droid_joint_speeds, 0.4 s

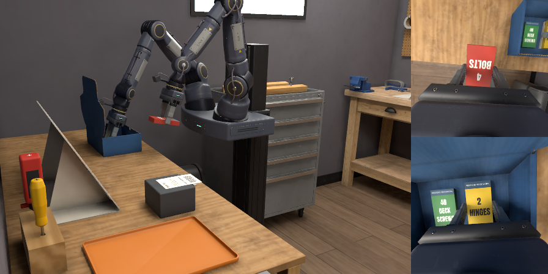R joints -28 58 -23 97 -24 12 36, 558 -90 30, 37 1 -93, 2 -100 0, 58. L joints -47 20 -48 127 -16 20 15, 415 203 161, 34 0 -94, 0 -100 0, 57. Torso joints 584. Base. Camera 1006 1571 494, -48 -84 -26, -87 49 1

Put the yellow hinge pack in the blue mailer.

[-0.01, 0.01, -0.01, 0.01, 0.00, -0.03, 0.01, 0.36, 0.00, 0.00, 0.00, 0.00, 0.00, 0.00, 0.00, 0.58, 0.000, 0.000, 0.000, 0.000]
